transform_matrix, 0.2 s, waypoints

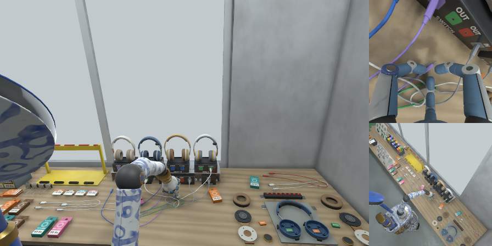R 621 -92 22, 39 -23 -89, -3 -97 23, 20, tips 0 -18 132, 16 9 133, -16 9 133. Base. Camera -312 -239 784, 94 8 -33, 7 -100 -4
matrix: 0.921 -0.031 0.388 0.621 0.063 -0.972 -0.228 -0.092 0.384 0.235 -0.893 0.022; gripper: 0.020; thumb: 0.000 -0.018 0.132; index: 0.016 0.009 0.133; middle: -0.016 0.009 0.133
base: 0.000 0.000 0.000

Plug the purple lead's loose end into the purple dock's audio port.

matrix: 0.918 -0.026 0.397 0.624 0.070 -0.972 -0.225 -0.094 0.391 0.235 -0.890 0.005; gripper: 0.021; thumb: 0.000 -0.018 0.133; index: 0.015 0.009 0.133; middle: -0.015 0.009 0.132
